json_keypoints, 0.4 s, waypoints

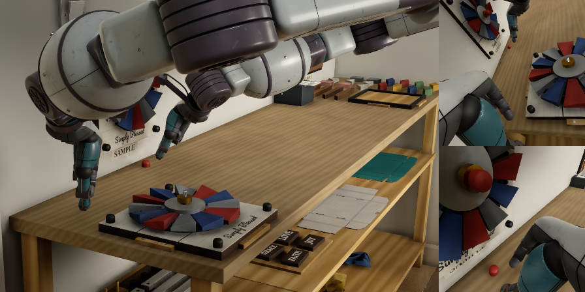R 831 92 57, 40 26 -88, 59 -81 2, 17, tips 21 32 153, 23 84 155, 9 54 93. L 601 502 97, 0 0 -100, -71 70 0, 23, tips 21 -27 153, 22 -88 154, 9 -55 92. Base. Camera -402 1255 531, 65 -72 -27, -74 -67 2
{"right": {"points": [783.5, 60.1, 162.3, 820.2, 106.8, 56.3, 841.9, 76.7, 57.1], "thumb": [21.3, 31.7, 153.1], "index": [22.6, 84.3, 154.9], "middle": [8.7, 54.1, 92.9]}, "left": {"points": [600.6, 501.9, 216.5, 585.8, 516.9, 96.4, 616.6, 486.4, 96.6], "thumb": [21.1, -27.5, 153.4], "index": [22.2, -87.8, 154.4], "middle": [8.8, -54.7, 92.4]}, "base": [0.0, 0.0, 0.000]}

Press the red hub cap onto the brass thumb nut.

{"right": {"points": [801.0, 54.4, 148.4, 843.8, 95.2, 42.3, 861.5, 62.6, 43.4], "thumb": [21.2, 31.4, 153.3], "index": [22.5, 84.4, 154.9], "middle": [8.7, 54.0, 92.9]}, "left": {"points": [600.5, 502.0, 215.8, 585.7, 516.7, 95.7, 616.2, 486.5, 95.9], "thumb": [21.3, -28.1, 153.2], "index": [22.0, -87.7, 154.4], "middle": [8.7, -54.6, 91.7]}, "base": [-0.2, -0.1, 0.000]}
